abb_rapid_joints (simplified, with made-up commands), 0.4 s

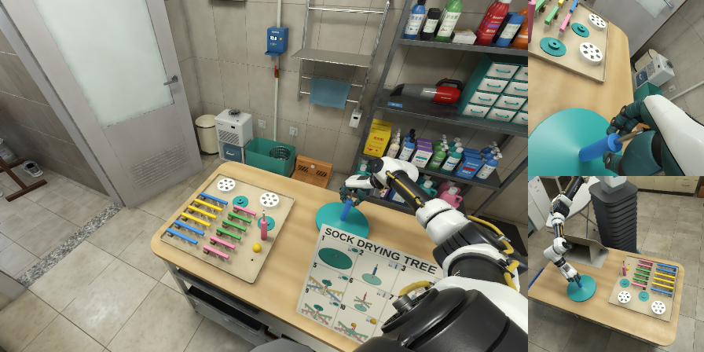R joints 6 60 67 84 -55 -43, 404 -612 140, -1 0 -100, 97 24 -1, 17, tips 15 32 124, 24 64 125, 6 63 124, -10 40 62, -21 40 56. Torso joints 440. Base. Head -30 42. Camera 63 -49 790, 64 -37 -67, -50 -87 0
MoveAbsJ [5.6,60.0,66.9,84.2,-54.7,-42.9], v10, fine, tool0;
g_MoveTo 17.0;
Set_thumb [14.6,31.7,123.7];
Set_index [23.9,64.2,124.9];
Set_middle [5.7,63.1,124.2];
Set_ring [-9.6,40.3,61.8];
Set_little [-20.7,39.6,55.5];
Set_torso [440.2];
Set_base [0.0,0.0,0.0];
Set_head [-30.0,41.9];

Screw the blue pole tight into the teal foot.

MoveAbsJ [-8.0,60.6,82.1,54.1,-41.7,12.2], v400, fine, tool0;
g_MoveTo 1.9;
Set_thumb [17.4,47.6,118.7];
Set_index [22.3,55.9,122.8];
Set_middle [6.2,56.0,121.4];
Set_ring [-9.5,41.2,57.1];
Set_little [-21.1,40.6,52.3];
